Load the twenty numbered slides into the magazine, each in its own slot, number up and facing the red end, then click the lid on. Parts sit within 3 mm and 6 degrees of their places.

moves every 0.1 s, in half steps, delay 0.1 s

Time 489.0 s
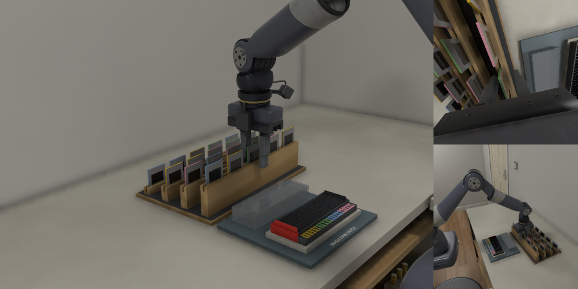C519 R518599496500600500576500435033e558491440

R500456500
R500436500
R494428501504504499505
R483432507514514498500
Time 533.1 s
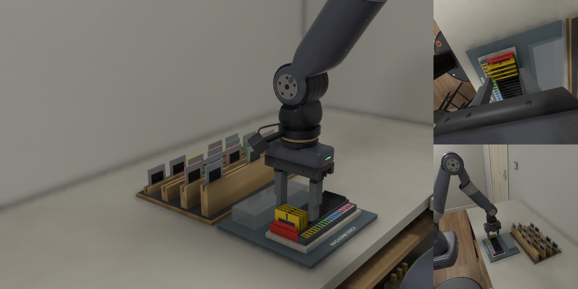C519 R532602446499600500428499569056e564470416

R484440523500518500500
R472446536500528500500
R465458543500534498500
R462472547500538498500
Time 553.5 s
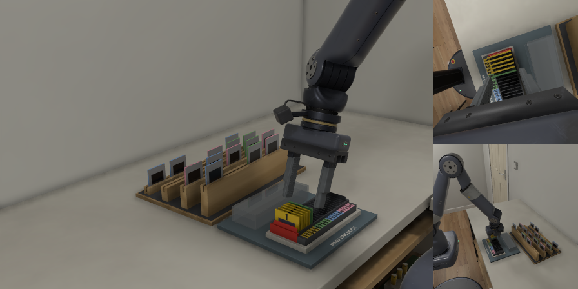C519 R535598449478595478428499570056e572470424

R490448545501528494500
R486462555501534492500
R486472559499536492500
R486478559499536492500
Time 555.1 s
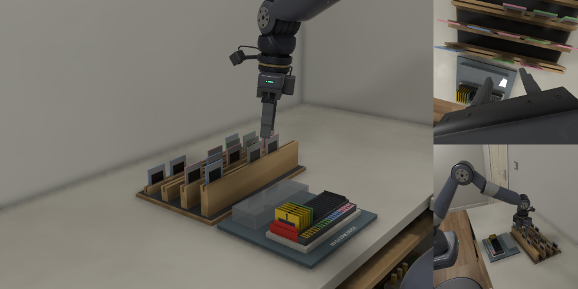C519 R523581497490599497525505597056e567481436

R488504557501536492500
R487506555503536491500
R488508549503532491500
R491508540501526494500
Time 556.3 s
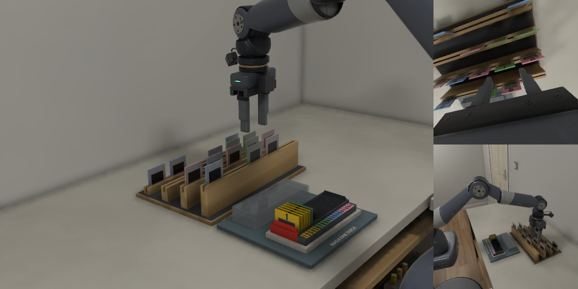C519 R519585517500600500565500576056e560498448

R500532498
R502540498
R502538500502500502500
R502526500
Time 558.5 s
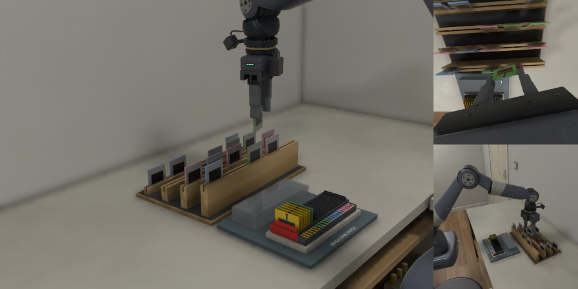C519 R522574505499600501541500591049e564484438

R517492438500462500500
R517498438498462500500
R518502440498462500500
R518504440500462500500
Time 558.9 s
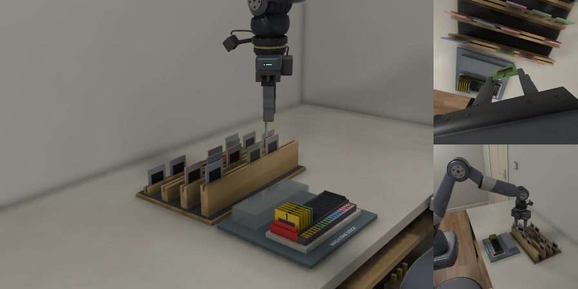C519 R525572493500600501516499599049e568475429

R518506440500462500500
R520508440500462500500
R520512440500460500497
R517514438500460500497
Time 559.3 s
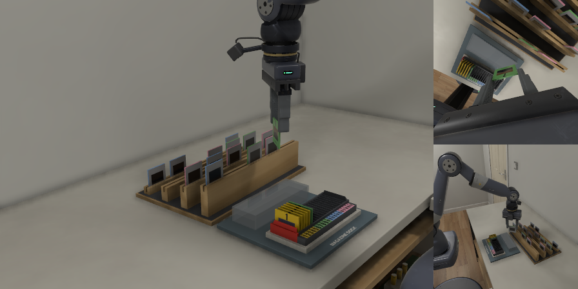C519 R528573480500600500487500599049e571469421

R517518438498462500497
R518520440498462500500
R518522440500462500500
R518526440500462500500
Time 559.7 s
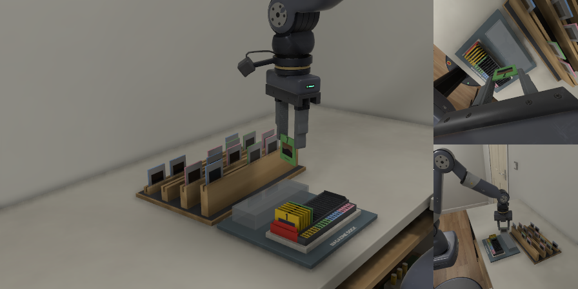C519 R532578465499600500455500589049e574466414

R516530442500464500500
R516530450500468498500
R512528463500476500500
R508528476498484500500
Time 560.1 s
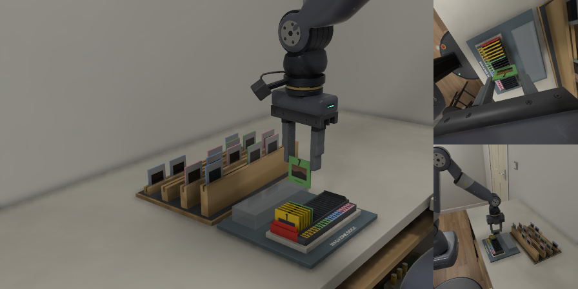C519 R536584453500600501433500574049e574464410

R506522487498492500500
hold
hold
hold
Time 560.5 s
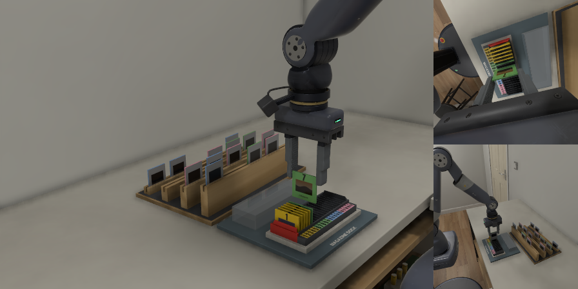C519 R537589450500600500428500569049e573464411

hold
hold
R500500500
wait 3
R500516500500498500500
R500532500
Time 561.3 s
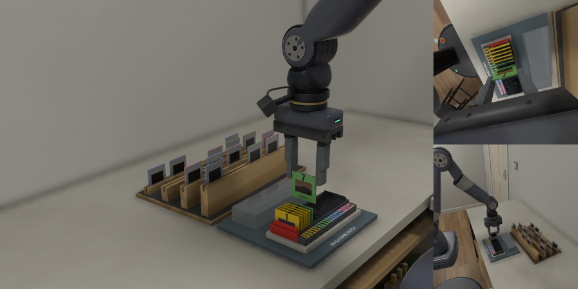C519 R536589450500600500428500569049e573465411

R500538500
R502536500
R502536500
R500532500
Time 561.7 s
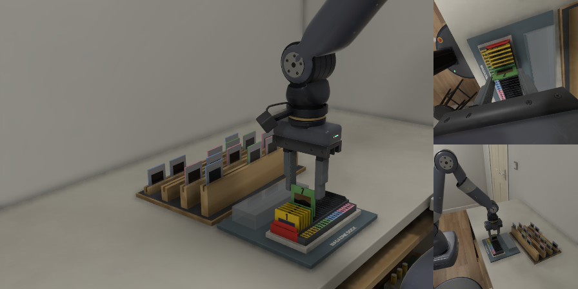C519 R536596450500600500427500569049e569468415

R502528500
R502524500
R502514500
hold
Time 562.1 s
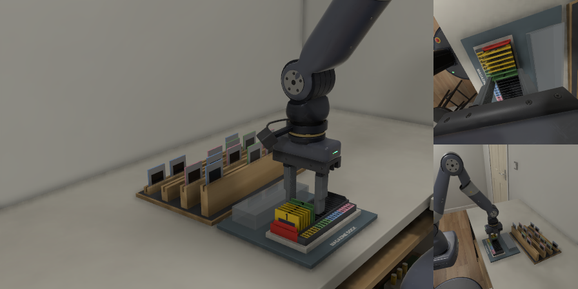C519 R536603450500600500427500569049e565471419

R500502500
hold
R500502500502500502510
R500502500502500502506
R502500500500500500500
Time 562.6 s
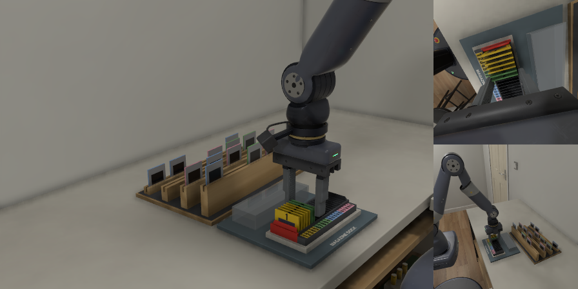C519 R536604450500600501427499569057e565471419

R502498500
R502496500
R500480500
R500460502
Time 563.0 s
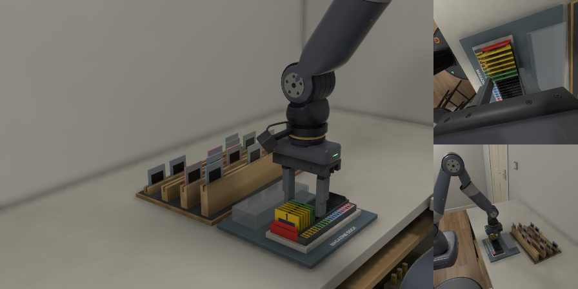C519 R536603450500600500427500569055e565471419

R497444515500508502500
R489438530501518504500
R482446548499528506500
R478456559499536508500
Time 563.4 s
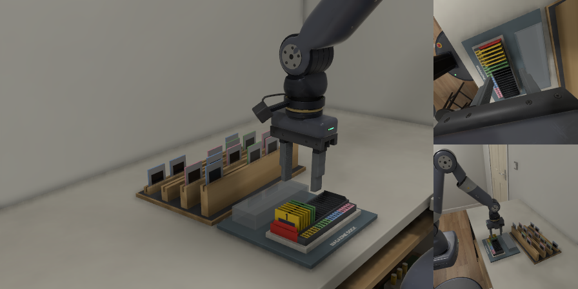C519 R534591455498600501434498575055e570467415

R475466567499538508500
R475474567499538508500
R477480565500538510500
R477482565500538510500
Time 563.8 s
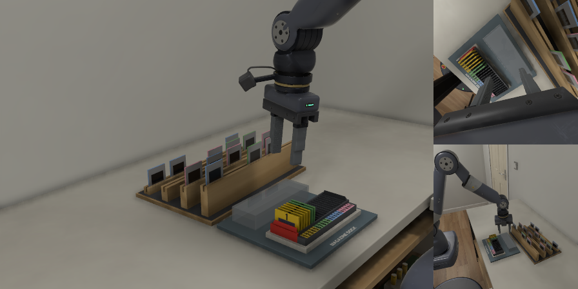C519 R529584469492600501458495591055e571468418

R475486567499538508500
R475488567499538508500
R475492565500538510500
R477492565502538510500
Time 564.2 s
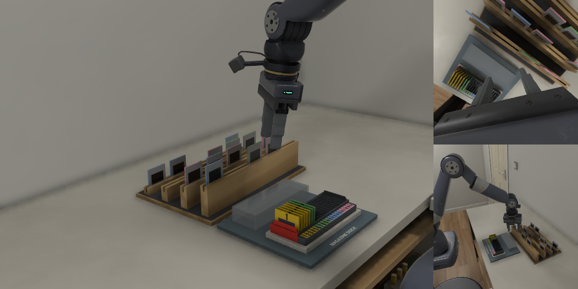C519 R523581484486599504486494599055e570472425

R475494567501538508500
R475496567499538508500
R477498567500538510500
R477500565502536510500
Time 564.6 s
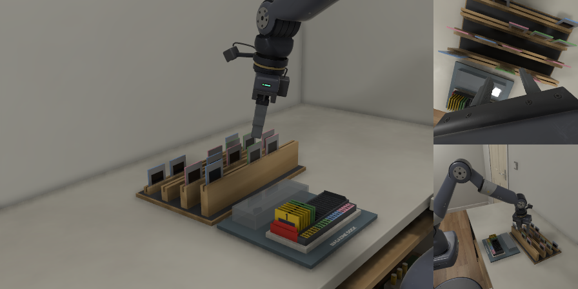C519 R518581498481598508515495599055e568477432

R477502567501538508500
R477506567499538508500
R477510567500538510500
R477514565502538510500
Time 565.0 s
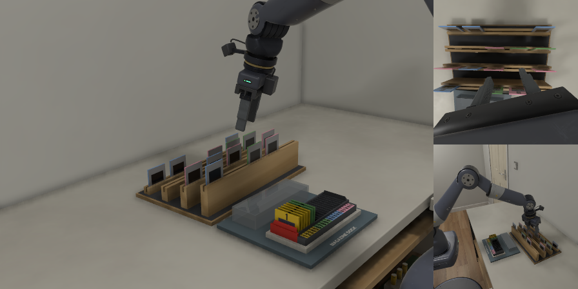C519 R513582513478597513542497591055e565485439

R480518558501534508500
R484522548501526506500
R490526532501518506500
R495526517501510504500
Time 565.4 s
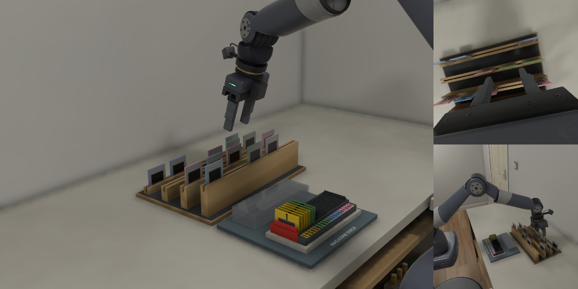C519 R509586524477596518561499579055e561495447

R499516506
hold
hold
hold
hold
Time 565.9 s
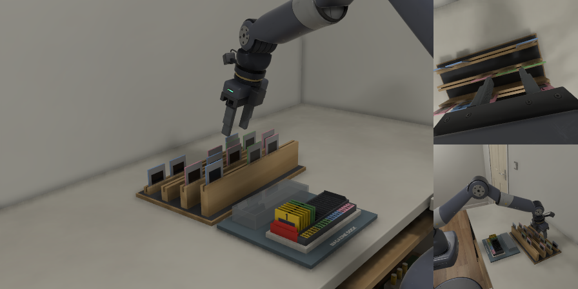C519 R508589527476595520564500577055e560498449

R502498498
R502498498500502500500
R502498498
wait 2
R502514498
R502530498502500502500
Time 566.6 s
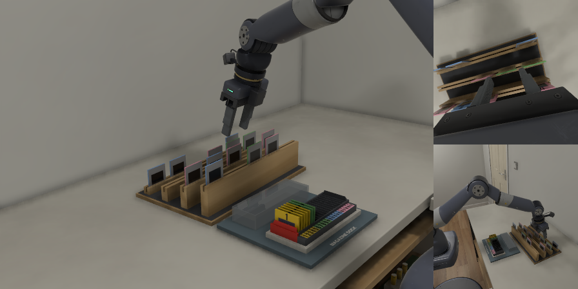C519 R508589526477595520565500576055e560498448

R502540500
R502538500
R502528500
R502512498
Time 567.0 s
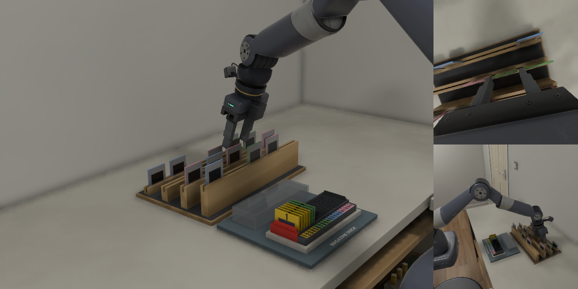C519 R508598526476595521565500576055e559501450

hold
hold
R502498500500500500490
hold
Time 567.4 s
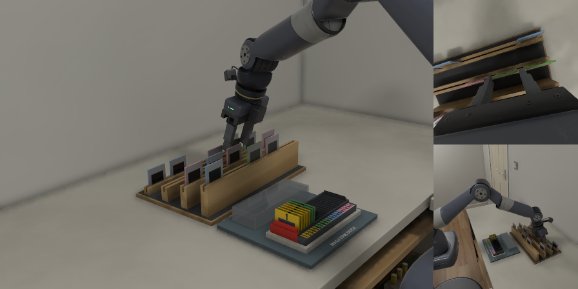C519 R508599526476595521565500576055e559501450

hold
hold
R502496498
R502480498
R502462498500498500500
